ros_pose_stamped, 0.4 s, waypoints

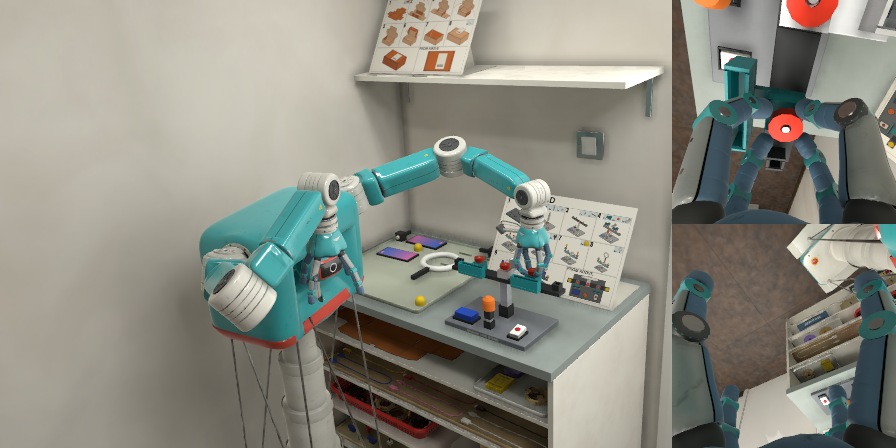R 285 -210 358, 0 0 -100, 0 100 0, 126, tips 0 -73 123, 72 0 123, 0 72 123, -72 0 123. L 545 360 182, 0 0 -100, -66 75 0, 31, tips 0 22 123, 22 0 123, 0 -23 123, -22 0 123. Base. Camera 1040 -1264 961, -53 78 -34, 84 53 -11
right_pose: {position: {x: 0.2850, y: -0.2097, z: 0.3584}, orientation: {x: 0.000, y: -1.000, z: 0.000, w: 0.001}}
right_gripper: {position: 0.1261}
right_thumb: {thumb_x: 0.0000, thumb_y: -0.0726, thumb_z: 0.1232}
right_index: {index_x: 0.0724, index_y: 0.0000, index_z: 0.1233}
right_middle: {middle_x: 0.0000, middle_y: 0.0724, middle_z: 0.1233}
right_ring: {ring_x: -0.0724, ring_y: 0.0000, ring_z: 0.1233}
left_pose: {position: {x: 0.5447, y: 0.3601, z: 0.1816}, orientation: {x: 0.354, y: -0.935, z: -0.002, w: 0.001}}
left_gripper: {position: 0.0310}
left_thumb: {thumb_x: 0.0000, thumb_y: 0.0217, thumb_z: 0.1227}
left_index: {index_x: 0.0216, index_y: 0.0000, index_z: 0.1231}
left_middle: {middle_x: 0.0000, middle_y: -0.0228, middle_z: 0.1229}
left_ring: {ring_x: -0.0220, ring_y: 0.0000, ring_z: 0.1232}
base: {forward: 0.0000, left: 0.0000, turn_left: 0.000}

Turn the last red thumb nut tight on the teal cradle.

left_pose: {position: {x: 0.5449, y: 0.3613, z: 0.1816}, orientation: {x: 0.353, y: -0.935, z: -0.002, w: 0.001}}
left_gripper: {position: 0.0088}
left_thumb: {thumb_x: 0.0000, thumb_y: 0.0153, thumb_z: 0.1227}
left_index: {index_x: 0.0163, index_y: 0.0000, index_z: 0.1229}
left_middle: {middle_x: 0.0000, middle_y: -0.0165, middle_z: 0.1229}
left_ring: {ring_x: -0.0160, ring_y: 0.0000, ring_z: 0.1233}
base: {forward: -0.0001, left: 0.0000, turn_left: 0.000}
